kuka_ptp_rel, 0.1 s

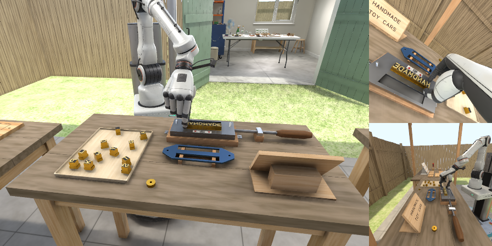R joints -22 -7 127 -58 43 64, 553 106 921, 6 -2 -100, 93 -35 6, 14, tips 21 41 177, 22 89 178, 9 64 89, -14 60 80, -31 59 72. Torso joints 402. Base. Camera 1246 -39 1294, -86 17 -47, 20 98 -1

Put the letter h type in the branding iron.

PTP_REL {A1 2.45, A2 -0.75, A3 -0.46, A4 4.28, A5 -2.79, A6 -6.74}
GRIP(21.7)
SET_thumb({thumb_x 0.4, thumb_y -2.0, thumb_z 0.0})
SET_index({index_x 0.2, index_y 3.5, index_z 0.5})
SET_middle({middle_x 0.1, middle_y -1.5, middle_z 3.0})
SET_ring({ring_x 0.7, ring_y -1.1, ring_z 2.6})
SET_little({little_x -0.3, little_y -1.0, little_z 2.1})
